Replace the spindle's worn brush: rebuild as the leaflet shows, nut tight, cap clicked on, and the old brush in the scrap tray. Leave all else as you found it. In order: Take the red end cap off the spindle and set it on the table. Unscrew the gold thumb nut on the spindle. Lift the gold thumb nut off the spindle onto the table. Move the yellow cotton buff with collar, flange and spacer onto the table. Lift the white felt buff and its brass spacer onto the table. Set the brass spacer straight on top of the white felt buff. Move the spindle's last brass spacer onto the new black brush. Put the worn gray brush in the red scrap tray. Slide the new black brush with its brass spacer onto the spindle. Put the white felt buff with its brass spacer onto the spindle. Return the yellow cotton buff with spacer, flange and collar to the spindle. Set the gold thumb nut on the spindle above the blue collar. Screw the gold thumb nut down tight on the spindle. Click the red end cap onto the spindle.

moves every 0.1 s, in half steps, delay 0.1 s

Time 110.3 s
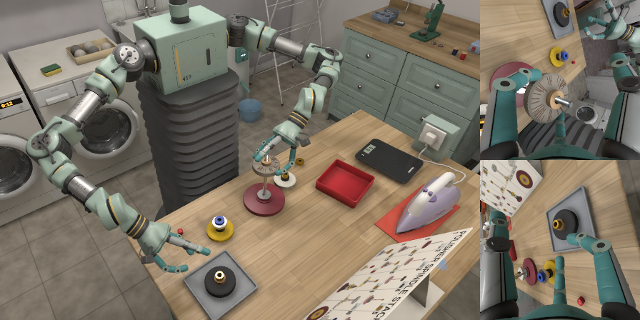C543 R464706376574565482438576522083t500408643i519510647m470517647e367654431 L521678446444565448461424447119t500587644i534478647m435463645e579641543

Rt500501500 L522380513503494501500i501503499
Rt500499500 L553418520506488498500i502504499
Rt500499500 L588462525507480497500i503505499
L612510533509476496500
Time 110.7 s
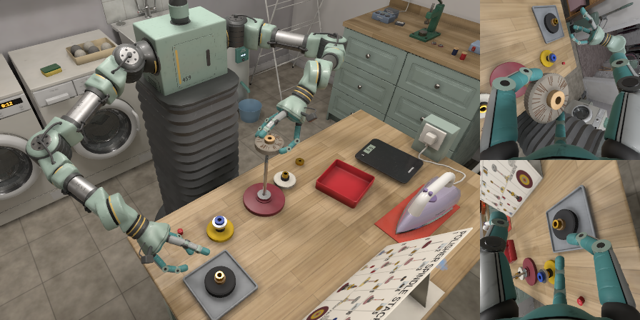C543 R464706376574565482439576522083t500408643i519510647m470517647e367655431 L526660448447566447463425444118t500587644i536482646m436464646e581631547

Rt500501500 L624540535509472496500i497500500
L622556536510472494500i494497500
L617564533510474494500
Rt500499500 L612568533510474494500
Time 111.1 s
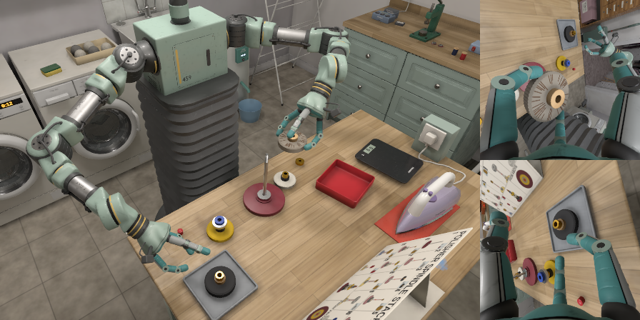C543 R464706376574565482438576522082t500409643i519510647m470517647e367655431 L546666453457570443471430435118t500587644i537481647m437464646e584633557

L611572531509474494500
L609572532508474493500
Rt500502501 L609572532508474493500
Rt500500499 L609572532509474494500
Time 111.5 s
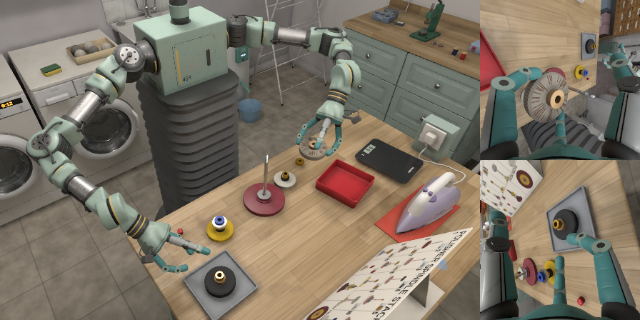C543 R464706376574565482438576522083t500408643i519510647m470517647e367655431 L566679458468574441479434428118t500587644i536480647m437464646e585637565

Rt500501500 L611572531509474494500
Rt500499500 L611572531510474494500
Rt500499500 L609570530510474494500
L595562527509478494500
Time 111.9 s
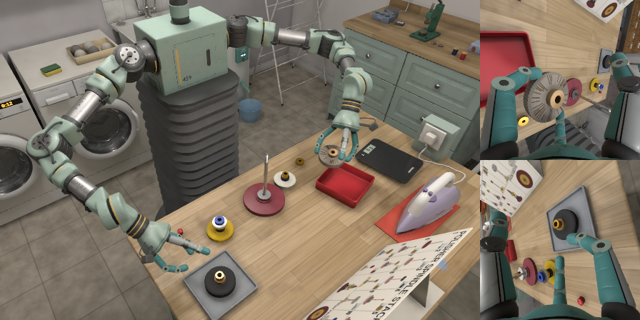C543 R464706376574565482438576522083t500408643i519510647m470517647e367655431 L585692463479579442488439422118t500587644i536480647m437464646e585640567

L573550522507482495500
Rt500501500 L547532516503488497500
L523516510
hold
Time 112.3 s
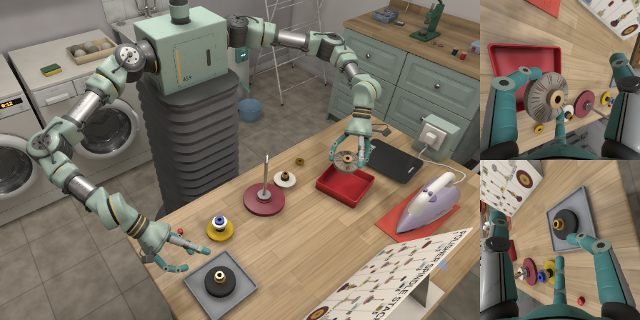C543 R464706376574565482438576522082t500409643i519510647m470517647e367655431 L597700466487581443495442419118t500587644i536480647m437464646e584643568

Rt500499500
hold
L498496501
Rt500501500 L498506494
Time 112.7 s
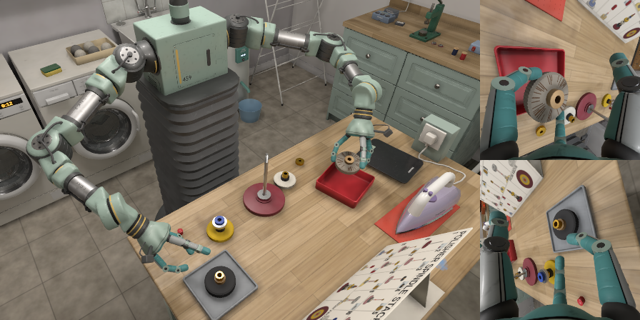C543 R464706376574565482438576522083t500408643i519510647m470517647e367655431 L598701467487581443495442419118t500587644i536480647m437464646e584643568

Rt500500499 L494526485
Rt500501500 L492554475
Rt500499500 L490582470
Rt500499500 L492590475
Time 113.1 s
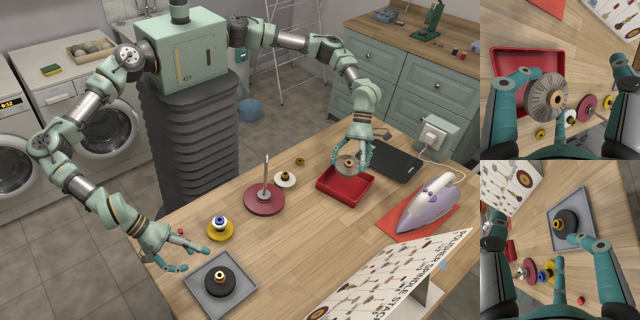C543 R464706376574565482438576522082t500409643i519510647m470517647e367655431 L597706464487581443495442419118t500587644i536480647m437464646e583647563

L495588487
Rt500501501 L497570497
Rt500501500 L497552503
L499532503
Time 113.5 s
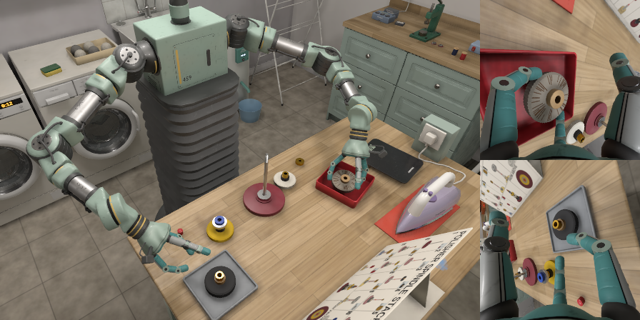C543 R464706376574565482438576522083t500408643i519510647m470517647e367655431 L597721461487581443495442419118t500587644i536480647m436464646e581655559

L499516503
Rt500499500
Rt500499500
hold
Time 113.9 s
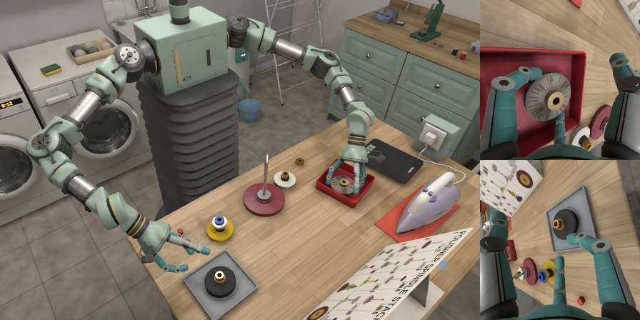C543 R464706376574565482438576522083t500408643i519510647m470517647e367655431 L597724461487581443495442419118t500587644i536480647m436464646e580656558

Rt500501500
hold
hold
Rt500499500 L497496503
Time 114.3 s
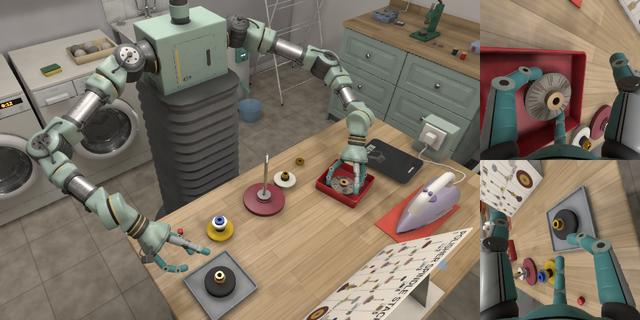C543 R464706376574565482438576522082t500409643i519510647m470517647e367655431 L597724461487581443495442419118t500587644i536480647m436464646e580656558

hold
hold
Rt500501500
Rt500500499
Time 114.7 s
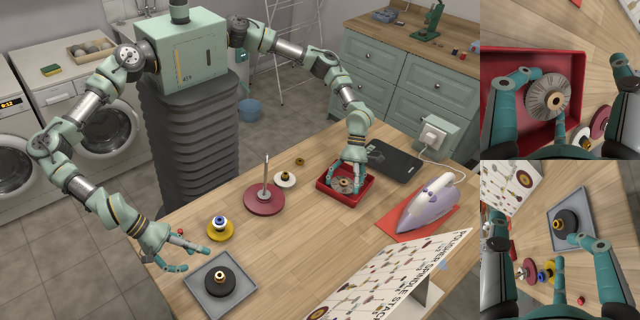C543 R464706376574565482438576522083t500408643i519510647m470517647e367655431 L596724461487581443495442419118t500587644i536480647m436464646e580656559

Rt500501500
Rt500499500 Li509495500m498499500
Rt500499500 Li510494500
Li510494500m498499500
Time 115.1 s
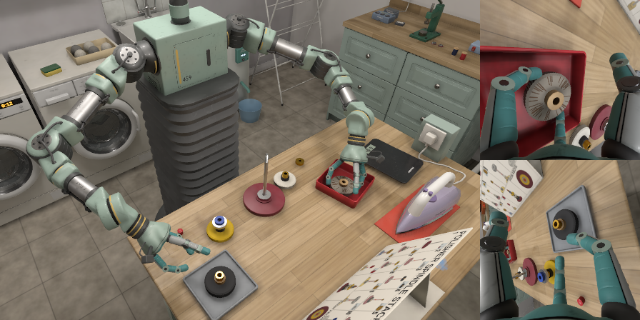C543 R464706376574565482438576522083t500408643i519510647m470517647e367655431 L596724461487581443495442419122t500587644i539478647m436463646e580656559

Rt500501501
Rt500501500 Li500499500m499499501
hold
Li498501500
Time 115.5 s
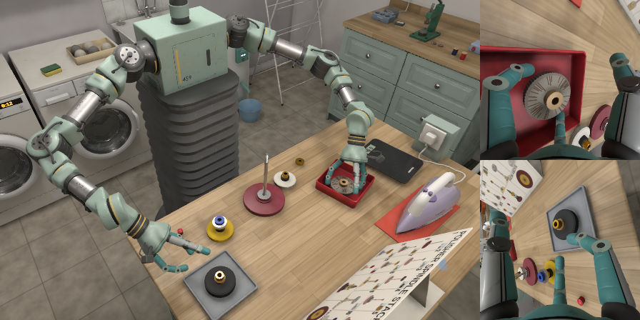C543 R464706376574565482438576522082t500409643i519510647m470517647e367655431 L596724461487581443495442419129t500587644i546474647m433462646e580656559

Rt500499500
Rt500499500
Li499500500
Rt500502501
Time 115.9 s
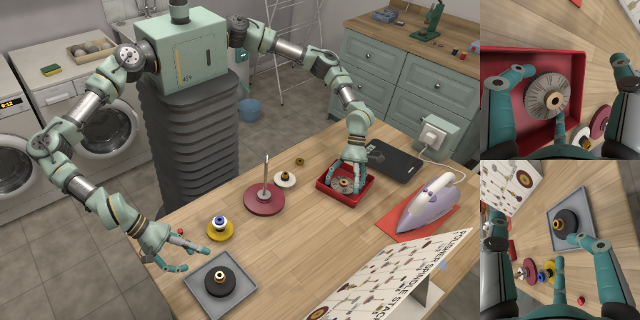C543 R464706376574565482438576522083t500408643i519510647m470517647e367655431 L596724461487581443495442419128t500588644i544475647m433462647e580656559

Rt500501500
hold
Rt500499499
Rt500498499i504503499m493504500
Ri506504500m490506501
